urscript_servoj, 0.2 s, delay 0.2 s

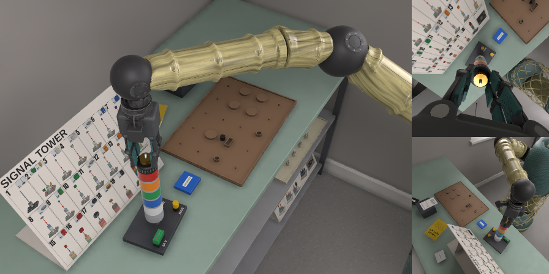R joints 119 -6 76 53 -57 -96 -60, 807 249 304, 0 -1 -100, -89 -45 0, 34. Torso joints 518. Base. Camera 307 757 1122, 37 -57 -74, -84 -54 0
servoj([2.0854, -0.1074, 1.3337, 0.9210, -0.9999, -1.6704, -1.0467])
rq_move(177)
set_torso([0.518])
set_base([0.000, 0.000, 0.0000])

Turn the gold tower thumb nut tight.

servoj([2.0514, -0.1030, 1.4027, 0.9124, -1.0619, -1.7075, -1.7606])
set_base([0.000, 0.000, 0.0001])
